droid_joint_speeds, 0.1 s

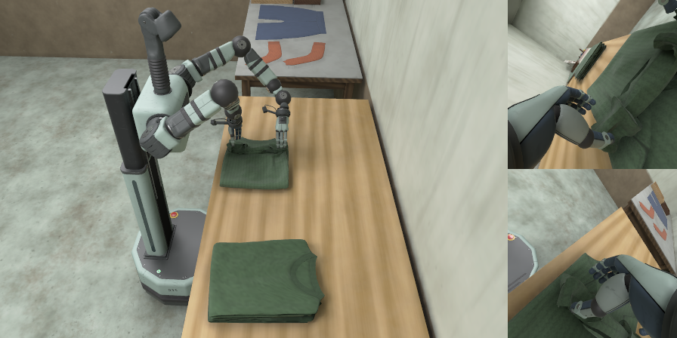R joints 128 -5 59 118 23 -6 -55, 301 97 71, 0 -24 -97, 1 97 -24, 56, tips 12 5 104, 18 74 105, 3 74 105, -10 74 102. L joints 115 30 25 91 -21 -38 -91, 503 95 67, 1 -29 -96, 0 96 -29, 56, tips 13 -5 104, 17 -74 105, 3 -74 105, -11 -74 102. Torso joints 675. Base. Camera 484 -1305 1188, -5 74 -67, 100 6 -1

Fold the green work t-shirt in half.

[-0.09, 0.43, -0.09, 0.28, -0.30, 0.32, -0.29, 0.29, 0.000, 0.000, 0.000, 0.000, 0.000, 0.000, 0.000, 0.000, 0.000, 0.000, 0.000, 0.000, 0.40, -0.39, -0.12, 0.17, 0.40, 0.12, 0.18, 0.29, 0.000, 0.000, 0.000, 0.000, 0.000, 0.000, 0.000, 0.000, 0.000, 0.000, 0.000, 0.000, 0.000, 0.000, 0.000, 0.00]
